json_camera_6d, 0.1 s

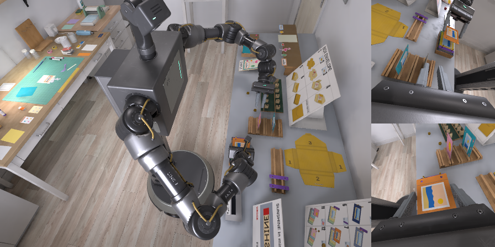R 278 116 1044, 24 -22 95, 97 9 -22, 85. L 403 -99 1132, -17 98 5, -98 -17 8, 22. Base. Camera 1018, -12 -61 -79
{"right": {"position": [0.278, 0.116, 1.044], "rotation": [0.039, -0.970, -0.238, 0.970, 0.093, -0.223], "gripper": 0.085}, "left": {"position": [0.403, -0.099, 1.132], "rotation": [-0.087, 0.038, -0.996, -0.982, -0.173, 0.079], "gripper": 0.022}, "base": [0.000, 0.000, 0.000]}

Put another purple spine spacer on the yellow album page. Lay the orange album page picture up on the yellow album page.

{"right": {"position": [0.278, 0.119, 1.047], "rotation": [0.047, -0.972, -0.231, 0.969, 0.100, -0.225], "gripper": 0.080}, "left": {"position": [0.413, -0.112, 1.147], "rotation": [-0.216, 0.039, -0.976, -0.972, -0.105, 0.211], "gripper": 0.022}, "base": [0.000, 0.000, 0.000]}
